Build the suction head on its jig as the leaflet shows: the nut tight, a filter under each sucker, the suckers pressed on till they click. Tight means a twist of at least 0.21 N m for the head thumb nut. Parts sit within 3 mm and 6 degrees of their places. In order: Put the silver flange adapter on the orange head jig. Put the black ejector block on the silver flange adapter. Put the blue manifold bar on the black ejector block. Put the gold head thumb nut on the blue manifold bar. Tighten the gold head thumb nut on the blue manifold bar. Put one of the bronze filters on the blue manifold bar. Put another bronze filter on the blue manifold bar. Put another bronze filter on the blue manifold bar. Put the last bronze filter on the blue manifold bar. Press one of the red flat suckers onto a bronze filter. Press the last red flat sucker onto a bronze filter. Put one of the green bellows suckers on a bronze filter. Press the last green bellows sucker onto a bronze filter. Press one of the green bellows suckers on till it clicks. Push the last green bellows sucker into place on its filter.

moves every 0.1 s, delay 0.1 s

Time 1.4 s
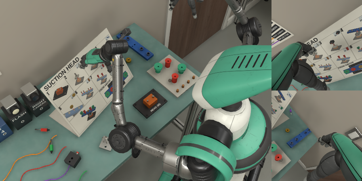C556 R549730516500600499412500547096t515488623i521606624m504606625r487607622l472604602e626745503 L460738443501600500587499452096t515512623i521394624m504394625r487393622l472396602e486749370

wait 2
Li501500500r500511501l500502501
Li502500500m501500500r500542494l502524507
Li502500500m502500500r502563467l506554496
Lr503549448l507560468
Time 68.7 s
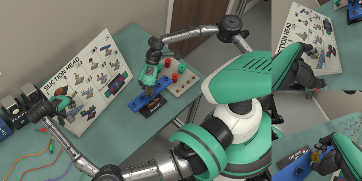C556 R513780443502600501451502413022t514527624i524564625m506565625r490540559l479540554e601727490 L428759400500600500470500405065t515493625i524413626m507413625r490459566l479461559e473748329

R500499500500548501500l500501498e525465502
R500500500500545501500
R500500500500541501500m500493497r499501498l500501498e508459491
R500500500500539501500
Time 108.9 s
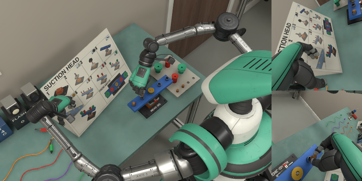C556 R502774434499600494456495410001t515536625i516558626m507545563r490543556l478542551e590723484 L428759400500600500470500405065t515493625i524413626m507413625r490459566l479461559e473748329

R500505500
R500506500
R500506500
R500505500t503512496
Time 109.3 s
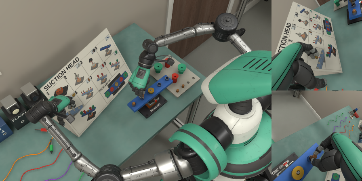C556 R502776434500600496456497410001t515536625i516558626m507545563r490543556l478542551e590723484 L428759400500600500470500405065t515493625i524413626m507413625r490459566l479461559e473748329

R500505500
R500505500
R500503500
hold
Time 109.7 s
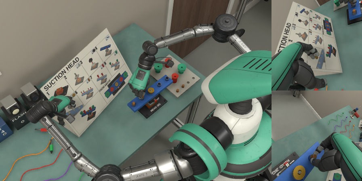C556 R502779434500600496456497410001t516536625i516558626m507545563r490543556l478542551e589724484 L428759400500600500470500405065t515493625i524413626m507413625r490459566l479461559e473748329

R501500500
hold
Rt500509497i501492497
Rt500503499i500497499
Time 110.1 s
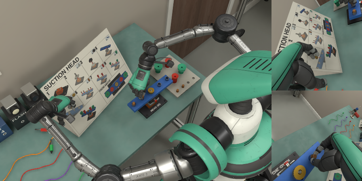C556 R502779434500600496456497410001t516536625i516558625m507545563r490543556l478542551e590725484 L428759400500600500470500405065t515493625i524413626m507413625r490459566l479461559e473748329

R500499500t500499500i500501500
Rt500499500i500501500
Rt500498500i500502500
Rt501498500i500502500
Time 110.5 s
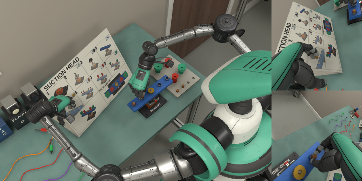C556 R502779435500600496456497410004t515534625i516560626m507545563r490543556l478542551e589725484 L428759400500600500470500405065t515493625i524413626m507413625r490459566l479461559e473748329

Rt500494500i499505500m500500502r500499501l500499501
Rt500497500i500502500m500501504r500499504l500500503
R500499500t499494500i499506500m500499505l501498505
R501497500t500492500i500507500m499498507r500499507l501499503
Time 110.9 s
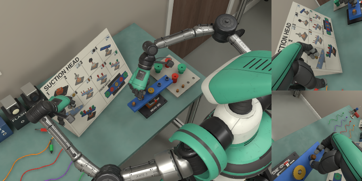C556 R502779435500600496456497410011t515529625i515565626m507545567r490542560l478541554e589725484 L428759400500600500470500405065t515493625i524413626m507413625r490459566l479461559e473748329

R505491502500499500500l501498503e504492501
R511486506501498500500t500496500m500499504r500499504l501499503
R524484514501496501500m500500502
R536485521501493503500m500500502r500500501l500500502
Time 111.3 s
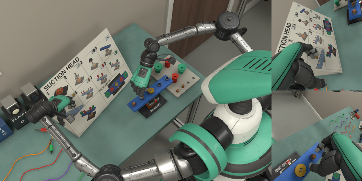C556 R507774437500600497459497409020t515522625i515571626m506543573r490540565l479539558e594722486 L428759399500600500470501405065t515493625i524413626m507413625r490459566l479461559e473748329

R545487527502490504500e544499516
R550490530503488503500e546498513
R552495530502487503500e549504511
R551501530502486504500e549508508
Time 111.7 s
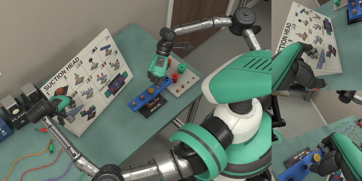C556 R527770449494600500474498403020t515522625i515571626m506543574r490540566l478539559e614722492 L428759400500600501470501405065t515493625i524413626m507413625r490459566l479461559e473748329

R550511529502486504500e548513505
R547519528502486504500e543512501
R541530525501487503500
R534538520501488503500
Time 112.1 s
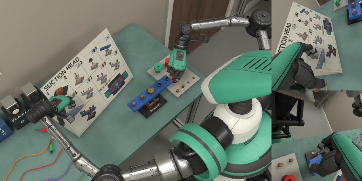C556 R546777461487599500493499400020t515522625i515571626m506543574r490540566l478539559e633727493 L428759400500600500470501405065t515493625i524413626m507413625r490459566l479461559e473748329

R525539515501490503500
R517535510501492502500
R509529506500495501500
R504522503500497501500e500504500
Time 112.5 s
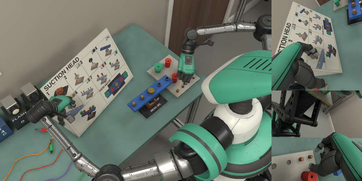C556 R554792466483599499505500400020t515522625i515571626m506543574r490540566l478539559e639734492 L428759400500600500470500405065t515493625i524413626m507413625r490459566l479461559e473748329

R502511501
R501503500
hold
hold
R500509499t500504500i500496500
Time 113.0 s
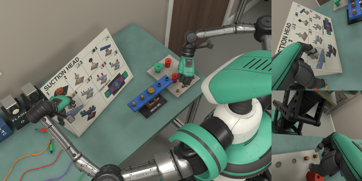C556 R554795466482598499506500400020t515522625i515571626m506543574r490540566l478539559e639734492 L428759400500600500470500405065t515493625i524413626m507413625r490459566l479461559e473748329

R500519499t500507500i500494500
R500521499i500494500
R500517500t500506500i500494500
R500510500t500505500i500494500
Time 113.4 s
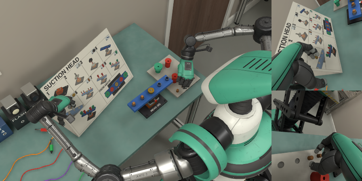C556 R554802466483598499506500400011t515529625i516565626m506543574r490540566l478539559e638737492 L428759400500600500470500405065t515493625i524413626m507413625r490459566l479461559e473748329

Rt499506500i500494500
Rt500506500i501493500
Rt500506500i501493500
Rt500503499i500496499
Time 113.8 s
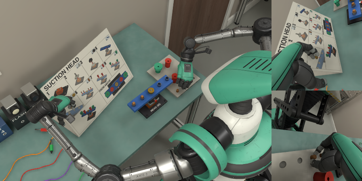C556 R554804466482598499506500400002t515534625i516559626m506543574r490540566l478539559e638737492 L428759400500600500470500405065t515493625i524413626m507413625r490459566l479461559e473748329

Rt501507497i501493497m500500499r500500499
Rt501511496i502489496m500500497r500500497l501500498
Rt501513495i502488495
Rt501512496m500500497r500500497l501501497
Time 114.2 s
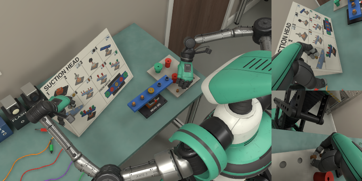C556 R554804466482598499506500400000t515535624i516558626m506544572r490540564l479539558e638737492 L428759400500600500470500405065t515493625i524413626m507413625r490459566l479461559e473748329

Rm500500497r500500497
Rm500500497l501500498
Rm500500497r500500497l500500498
hold
Rm500500497r500501497l500500498
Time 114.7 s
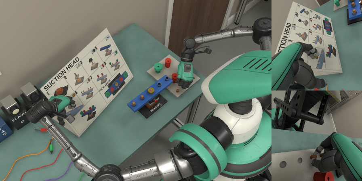C556 R554804466483598499506500400000t515536624i516557625m506544568r490540560l479540554e638737492 L428759400500600500470500405065t515493625i524413626m507413625r490459566l479461559e473748329

R500497500
R500487500500501499500m500500497r500501498l500501498
R499475499500503499500
R497461498500508499500e507485499
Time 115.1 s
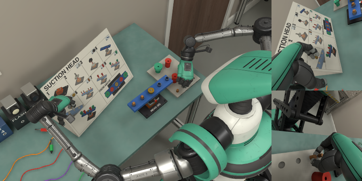C556 R554799466483599499504500400000t515536624i516557625m506544564r490541557l478541552e639736492 L428759400500600500470500405065t515493625i524413626m507413625r490459566l479461559e473748329

R493451496500512499500m500501498r500501499l500501499e506482499
R482448492500516499500e497482500
R471453487500519499500e485484502
R458465482500519499500e471483503
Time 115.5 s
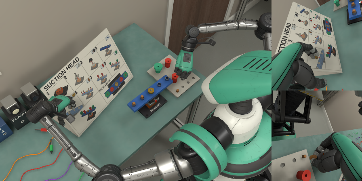C556 R547778463485599503482500402001t515536624i516557625m507545562r490542556l478542551e638728492 L428759400500600500470500405065t515493625i524413626m507413625r490459566l479461559e473748329

R452480479499518499500e463487503
R453488480499516499500e462488501
R460497483499513500500e467494500
R469501487500508501500e475496499
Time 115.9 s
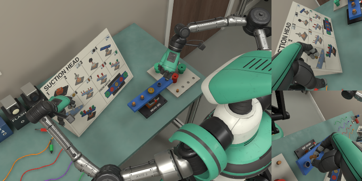C556 R528772455488599505460500408001t515536624i516557625m507545562r490542556l478542551e622723493 L428759400500600500470500405065t515493625i524413626m507413625r490459566l479461559e473748329

R480506492500505501500e483500499
R490504496e492500499
hold
R500500500
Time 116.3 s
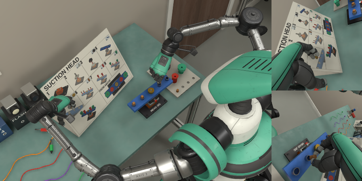C556 R522774452488599506456500410001t515536624i516557625m507545562r490542556l478542551e617723493 L428759400500600500470500405065t515493625i524413626m507413625r490459566l479461559e473748329

R500500500500500500500
hold
R500500500
R501502500500500502500
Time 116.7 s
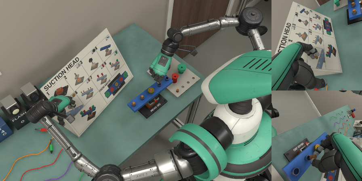C556 R522774452488599506456500410001t515536624i516557625m507545562r490542556l478542551e617723493 L428759400500600500470500405065t515493625i524413626m507413625r490459566l479461559e473748329

R502505500500500504500
R502506501
R501506501
R499505500
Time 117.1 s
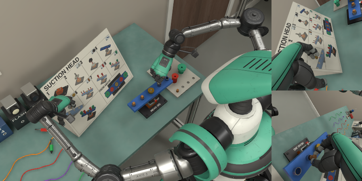C556 R523776452484599506456498410001t515536624i516557625m507545562r490542556l478542551e619724493 L428759400500600500470500405065t515493625i524413626m507413625r490459566l479461559e473748329

R499505499
R500506500
R501506500
hold
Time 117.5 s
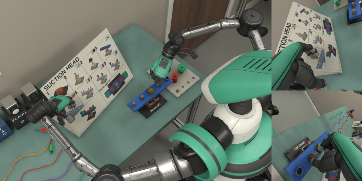C556 R522778452484599506456498410001t515536624i516558625m507545562r490542556l478542551e619725493 L428759400500600500470500405065t515493625i524413626m507413625r490459566l479461559e473748329

Rt503512496r499501499
hold
hold
Rt501506498i501494498
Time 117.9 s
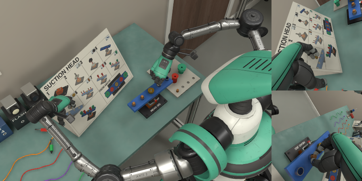C556 R522779452484599506456498410000t516536624i516558625m507545562r490543556l478542551e619726493 L428759400500600500470500405065t515493625i524413626m507413625r490459566l479461559e473748329

R500499500t499500500i500499500
Rt500499500i500501500
Rt500498500i500501500
Rt500498500i500502500
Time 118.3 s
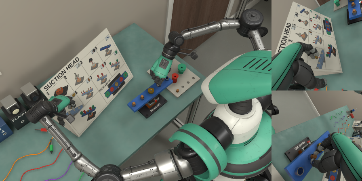C556 R522779452484599506456498410003t515534624i516560626m507545562r489543556l478542551e619726493 L428759400500600500470500405065t515493625i524413626m507413625r490459566l479461559e473748329

Rt500498500i500502500
R501499500m500500502r500499502l500500501
Rt500494500i499507500m500499507r500499504l501497503
R501498500t500490500i499510500m500499505r501497505l500499504
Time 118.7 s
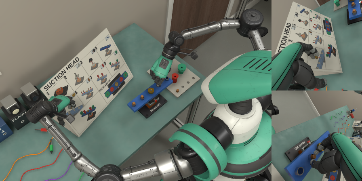C556 R522779452484599506456498410006t515532624i516562626m507545564r490542557l478541552e619726493 L428759400500600500470500405065t515493625i524413626m507413625r490459566l479461559e473748329

R507494501500499502500m500499507r500499506l501498504
R515490503502496504500m500500505r500500504l501500505
R531493507504490510500m500500505r500500504e539502500
R545500511506484516500r500500502l500500502e557510496
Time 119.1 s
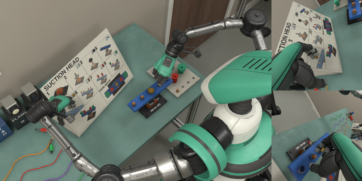C556 R529776454477597507462498407020t515523624i515571626m507543573r490541564l479539558e627726493 L428759400500600500470500405065t515493625i524413626m507413625r490459566l479461559e473748329

R548512512506480520500r500500502l500500501e564519491
R543524510506479521500l500500501
R532536508504480520500
R520540506503482518500
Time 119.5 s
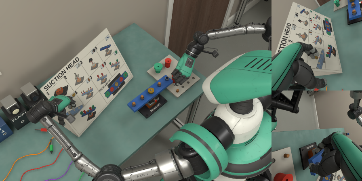C556 R545784458447585504491499400020t515522624i515571626m507543574r490541566l478539559e652734488 L428759400500600500470500405065t515493625i524413626m507413625r490459566l479461559e474747329

R510536504501486513500
R505527502500491508500
R502515501500495504500
hold
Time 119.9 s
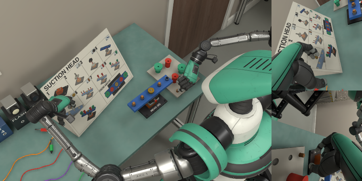C556 R548795459436576496506499400020t515522624i515571626m507543574r490541566l478539559e656739487 L428759400500600500470500405065t515493625i524413626m507413625r490459566l479461559e474747329

hold
R500500500
R500501500t500502500i500496500
R499509500t500505500i500493500
R499517500
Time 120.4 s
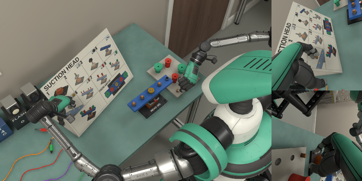C556 R548797459436576496506499400016t515524624i515568626m507543574r490541566l478539559e655739487 L428759400500600500470500405065t515493625i524413626m507413625r490459566l479461559e474747329

R499520500501500500500t500504500i501493500
R500517500t500504500i501493500
R500510500t500504500i501493500
Rt500504500i501493500
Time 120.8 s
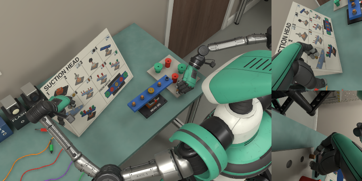C556 R547804459436577496506500400008t515529624i516560626m507544574r490541566l478539559e654741487 L428759400500600500470500405065t515493625i524413626m507413625r490459566l479461559e474747329

Rt500504500i501493500
Rt500504500
Rt500502500i500498499
Rt500504499i501492497
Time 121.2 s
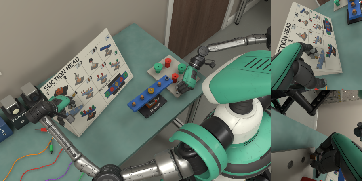C556 R547804459436577496506500400003t515532625i516556627m507544574r490541566l478539559e654742487 L428759400500600500470500405065t515493625i524413626m507413625r490459566l479461559e474747329

Rt501509497i502488496m500500498r500500498l501500498
Rt501513496i502486495m500500497r500500497
Ri502488496m500500497r500500497l501500497
Rt501513496m500500497r500500497
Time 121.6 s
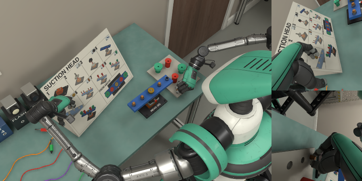C556 R547804458436577496506500400002t515531625i516553626m507544571r490541564l479539558e654742487 L428759399500600500470500405065t515493625i524413626m507413625r490459566l479461559e474747329

Ri502489496m500500497r500500497l501500498
Rm500500497r500500497l500500498
hold
Rm500500497r500501497l500500498
R501499502
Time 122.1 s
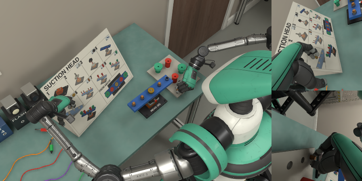C556 R547804458436577496506500400002t515532624i517553626m507544567r490540560l479539554e654742487 L428759399500600500470500405065t515493625i524413626m507413625r490459566l479461559e474747329

R501489502501501500500m500500497r500501498l500501498
R500476501501502499500e505489500
R500460500502504499500m500501498r500501498l500501499e506483499
R498449498503505498500i501492497l500501499e508485498
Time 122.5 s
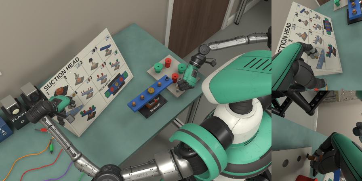C556 R547797459436577498504501400002t514530625i517551625m507544564r490541557l478540552e656738487 L428759400500600500470500405065t515493625i524413626m507413625r490459566l479461559e473748329

R493443499504507498500e501484500
R488445499504508497500
R477461500504507498500
R467479502503506498500
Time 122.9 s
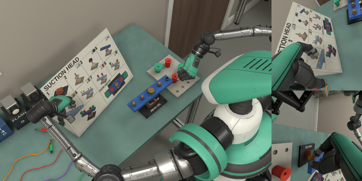C556 R544774459439579509494507400003t514530625i517551625m507545563r490542556l478541551e652731488 L428759399500600500470500405065t515493625i524413626m507413625r490459566l479461559e473748329

R469497503502504499500
R479506502501502500500
R490507501
hold
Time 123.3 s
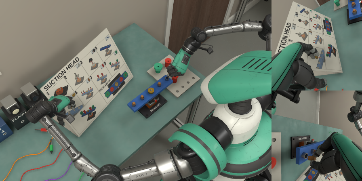C556 R532774460441580514489510401003t514530625i517551625m507545563r490542556l478541551e643731492 L428759400500600500470500405065t515493625i524413626m507413625r490459566l479461559e473748329

hold
hold
hold
R499501499499501499500
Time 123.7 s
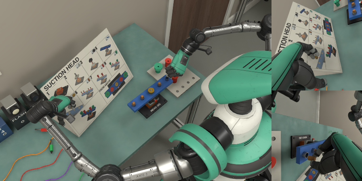C556 R532774460441580514489510401003t514530625i517551625m507545563r490542556l478541551e643731492 L428759400500600500470500405065t515493625i524413626m507413625r490459566l479461559e473748329

R498503497497501498500t503515496i501493497r499501500
R497504497495500498500
R497504497495500499500
R498504498497500499500
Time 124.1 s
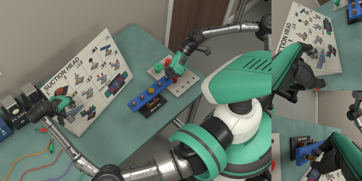C556 R531776459443582510489504401003t515530625i517551625m507545563r490543556l478541551e641732492 L428759400500600500470500405065t515493625i524413626m507413625r490459566l479461559e473748329

R499504499
R500505500
R501506500
R501506500
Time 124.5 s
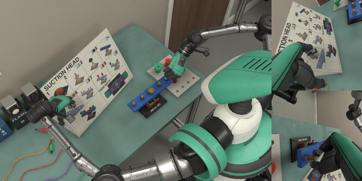C556 R531777459444582509489503401003t515530625i517551625m507545563r490543556l478541551e640732492 L428759400500600500470500405065t515493625i524413626m507413625r490459566l479461559e473748329

R500506500
hold
Ri501494498
R500500500
